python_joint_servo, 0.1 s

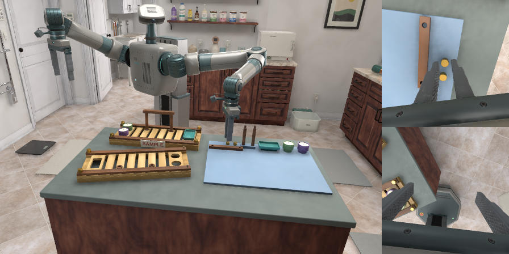R joints 119 12 -95 79 -63 96 -113, 603 1 318, 0 0 -100, 0 -100 0, 128. L joints 76 130 -89 125 92 -77 -47, 151 655 51, 0 0 -100, -65 -76 0, 25. Torso joints 660. Base. Camera 1192 1304 636, -70 -59 -40, -66 75 2
right.servo_j([2.072, 0.210, -1.664, 1.382, -1.092, 1.677, -1.967])
right.gripper.move(0.128)
left.servo_j([1.326, 2.274, -1.555, 2.173, 1.605, -1.339, -0.812])
left.gripper.move(0.025)
torso.move(0.660)
base.move(0.000, 0.000, 0.000)

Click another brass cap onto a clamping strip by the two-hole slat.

left.servo_j([1.329, 2.263, -1.603, 2.166, 1.577, -1.303, -0.809])
base.move(0.000, 0.000, -0.001)
